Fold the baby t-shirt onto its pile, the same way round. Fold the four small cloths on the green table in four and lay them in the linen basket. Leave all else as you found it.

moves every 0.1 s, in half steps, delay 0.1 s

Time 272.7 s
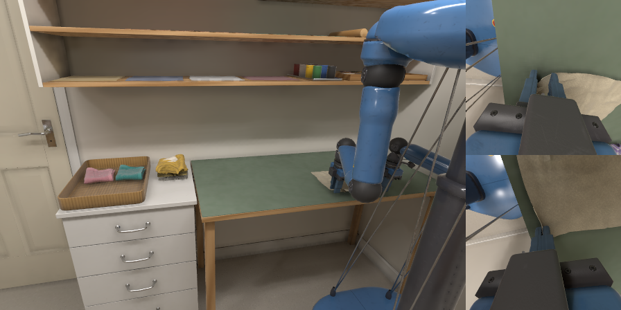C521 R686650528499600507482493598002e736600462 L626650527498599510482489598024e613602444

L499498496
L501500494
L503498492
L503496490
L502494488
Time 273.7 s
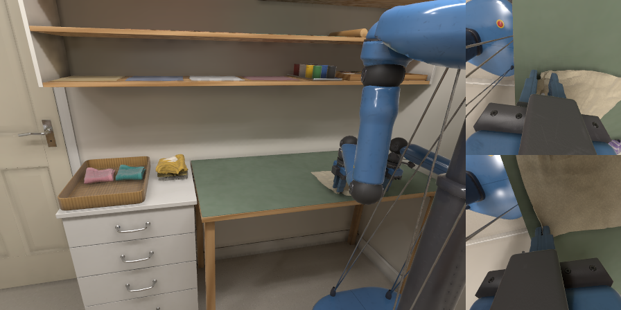C521 R686650528499600507482493598002e736600462 L628644521498599511482489598024e611601438

L503482490
hold
hold
hold
L495512507496500501500
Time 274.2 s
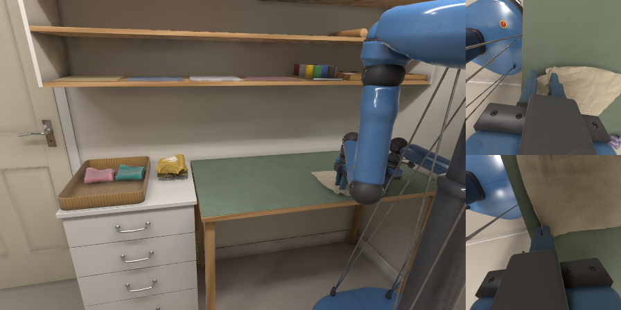C521 R686650528499600507482493598002e736600462 L628641519498599511482489598024e610601437

L490524512494500499497
L488528514494500499500
L488528514494500499500
L493528507
L498524500
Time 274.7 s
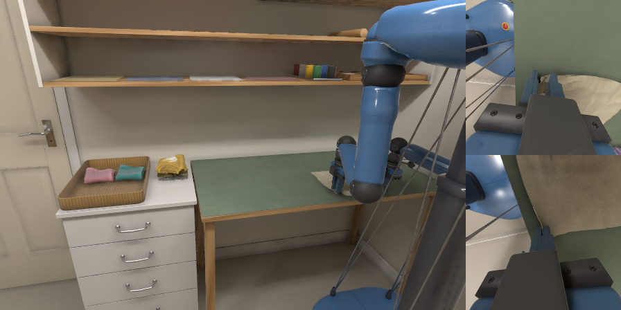C521 R686650528499600507482493598002e736600462 L625649522499600505482495598021e613602441

L500520498
L500516500
L500512500
L500508500
L502506500
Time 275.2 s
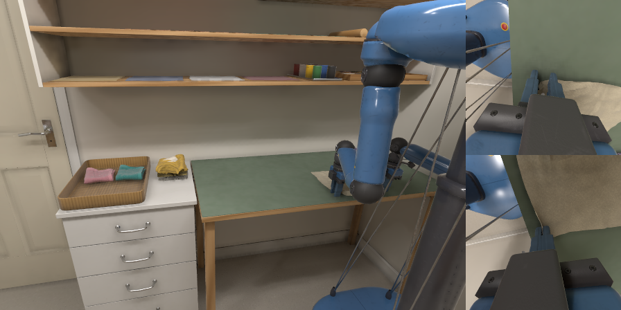C521 R686650528499600507482493598002e736600462 L625653522499600505482495598021e613602441

hold
L500502500
L500502500500500500497
hold
L500502500500500500494
L500502502
hold
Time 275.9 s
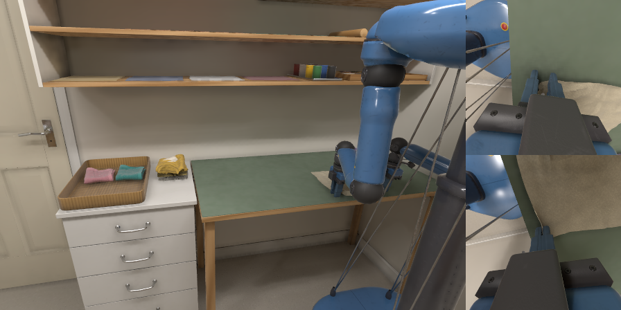C521 R686650528499600507482493598002e736600462 L625653522499600505482495598016e613602441

L499502506500500500496
L499502506500500500494
L499502506
L499502504500500500497
L499502506
